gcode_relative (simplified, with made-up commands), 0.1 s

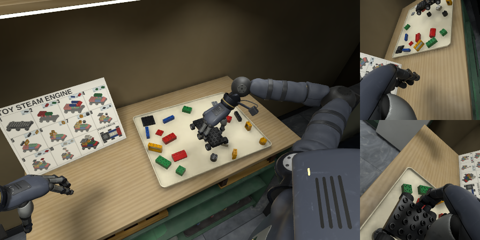R 357 -394 152, -1 -1 -100, 59 81 -1, 58, tips 16 11 125, 24 84 125, 6 84 125, -10 41 57, -22 41 52. L 614 131 254, 0 0 -100, 8 100 0, 96, tips 15 12 123, 21 -106 124, 4 -106 125, -13 -107 122, -28 -104 102. Base. Camera 216 192 818, 32 -63 -71, -89 -46 2

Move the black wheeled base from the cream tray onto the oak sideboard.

T1 G91 G1 X19.3 Y21.7 Z0.4 A0.2 B0.0 C0.3 S43.1
T1 M100 (little) -0.5 1.3 -1.2
